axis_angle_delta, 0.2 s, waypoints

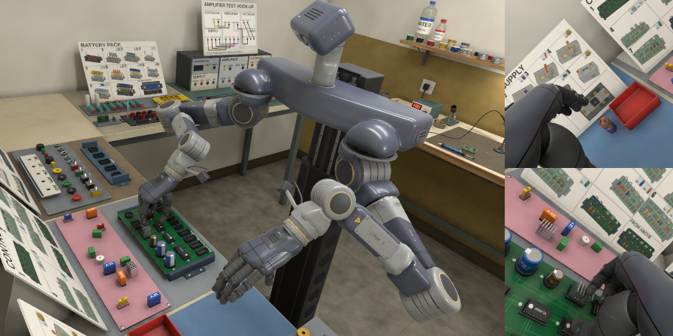R 412 -172 66, 5 0 -100, 100 -3 5, 21, tips 15 21 124, 15 70 124, 7 43 74, -10 40 66, -21 39 60. L 438 236 192, 19 -4 -98, -96 20 -20, 96, tips 15 12 123, 21 -106 124, 4 -106 125, -13 -107 122, -28 -104 102. Base. Camera 832 599 741, -62 -62 -48, -75 64 14

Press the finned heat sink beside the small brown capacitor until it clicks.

right position: -0.4 -0.1 -2.0; rotation: -0.03 1.00 -0.02 3.4; gripper: 2.4; thumb: 0.0 0.0 0.0; index: 0.1 0.6 0.3; middle: 0.0 0.0 0.0; ring: 0.0 0.0 0.0; little: 0.1 0.0 0.0
left position: 0.2 -0.1 0.0; rotation: 0.61 0.80 0.01 0.2
base: 0.0 0.0 0.0
